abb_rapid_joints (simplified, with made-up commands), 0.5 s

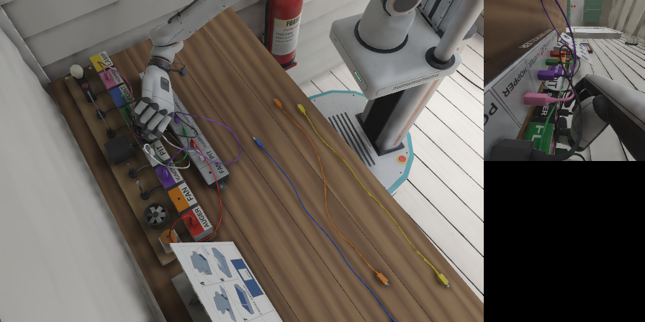R joints 12 63 65 -71 -75 17, 889 65 76, 79 29 -54, -20 95 22, 15, tips 24 40 155, 24 92 156, 9 62 104, -14 57 93, -31 56 82. Torso joints 582. Base. Camera 808 773 1119, -15 -44 -89, -94 34 0
MoveAbsJ [11.8,63.4,65.5,-70.7,-74.8,17.0], v10, fine, tool0;
g_MoveTo 15.2;
Set_thumb [24.2,40.5,154.8];
Set_index [24.4,91.6,156.4];
Set_middle [8.9,62.3,103.7];
Set_ring [-14.0,57.0,93.0];
Set_little [-30.5,56.3,81.5];
Set_torso [581.9];
Set_base [0.0,0.0,0.0];

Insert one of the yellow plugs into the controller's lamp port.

MoveAbsJ [10.5,48.0,87.9,-62.2,-66.1,9.5], v200, fine, tool0;
g_MoveTo 13.1;
Set_thumb [24.4,42.1,155.1];
Set_index [24.6,90.3,156.4];
Set_middle [8.7,61.5,105.8];
Set_ring [-14.0,57.1,93.5];
Set_little [-29.8,55.2,84.1];
Set_base [-0.2,0.1,0.0];
